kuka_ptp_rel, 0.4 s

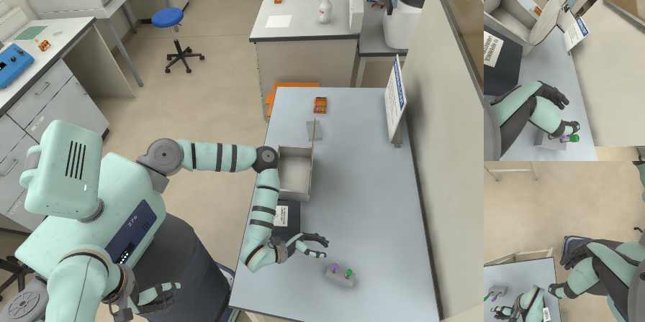R joints 104 54 -40 130 -112 129 7, 336 -63 1168, 51 59 -63, -36 -51 -78, 39, tips 12 13 104, 18 65 105, 3 65 105. L joints 69 48 -82 110 63 -146 -76, 567 241 931, 99 12 -4, 12 -89 45, 35, tips 13 -16 104, 18 -63 105, 4 -64 105. Torso joints 224. Base. Camera 611 -78 1762, -39 49 -78, 88 46 -16

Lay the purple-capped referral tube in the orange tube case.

R: GRIP(39.6)
L: PTP_REL {A1 1.86, A2 -3.57, A3 -9.71, A4 -5.94, A5 -6.98, A6 1.44, A7 -9.06}
L: GRIP(36.0)
